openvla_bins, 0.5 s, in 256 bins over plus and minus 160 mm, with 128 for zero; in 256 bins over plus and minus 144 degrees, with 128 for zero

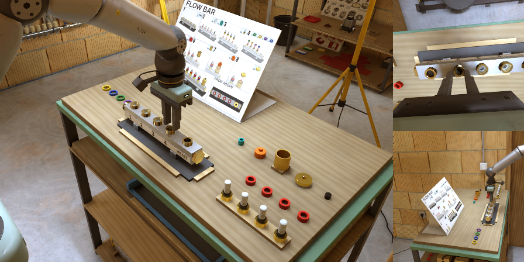R -66 -23 948, -2 80 59, -68 -45 58, 26. Base. Camera 668, 2 -80 -59

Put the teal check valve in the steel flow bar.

200 118 137 128 128 128 74 128 128 128
